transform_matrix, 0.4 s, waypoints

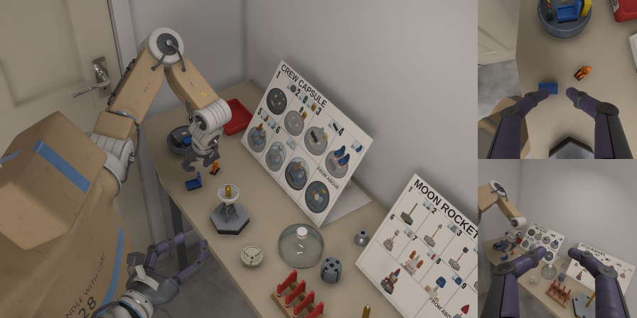R 299 31 482, 28 96 -7, 94 -26 20, 32, tips 0 -25 146, 0 24 147. L 123 593 85, -23 33 -91, 80 60 2, 24, tips 0 21 147, 0 -20 147. Base. Camera 562 -607 1362, -18 69 -70, 97 24 -2
right matrix: -0.176 0.943 0.282 0.299 0.124 -0.263 0.957 0.031 0.977 0.203 -0.071 0.482; gripper: 0.032; thumb: 0.000 -0.025 0.146; index: 0.000 0.024 0.147
left matrix: -0.554 0.801 -0.229 0.123 0.728 0.599 0.333 0.593 0.404 0.017 -0.915 0.085; gripper: 0.024; thumb: 0.000 0.021 0.147; index: 0.000 -0.020 0.147
base: 0.000 0.000 0.000

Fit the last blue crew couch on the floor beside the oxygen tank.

right matrix: -0.177 0.943 0.282 0.298 0.123 -0.263 0.957 0.030 0.976 0.204 -0.069 0.482; index: 0.000 0.024 0.146
left matrix: -0.536 0.809 -0.241 0.119 0.740 0.588 0.326 0.597 0.405 -0.003 -0.914 0.052; gripper: 0.025
